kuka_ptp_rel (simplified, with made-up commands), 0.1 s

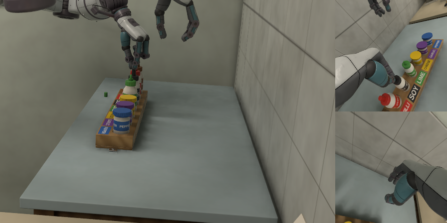R joints 120 23 -81 98 60 -88 71, 776 67 338, 0 0 -100, 100 3 0, 46, tips 21 24 153, 34 91 154, 9 91 154. L joints 67 73 -40 130 62 -65 30, 603 274 187, 4 -2 -100, -92 40 -5, 0, tips 21 -48 153, 25 -63 154, 9 -54 89. Torso joints 455. Base. Camera 1040 -1432 554, -17 94 -29, 98 20 7

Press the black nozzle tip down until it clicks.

R: PTP_REL {A1 0.02, A2 0.04, A3 0.02, A4 0.08, A5 0.01, A6 -0.02, A7 0.03}
R: GRIP(46.2)
L: PTP_REL {A1 0.57, A2 0.02, A3 0.32, A4 0.16, A5 0.64, A6 -0.64, A7 -0.03}
L: GRIP(0.4)
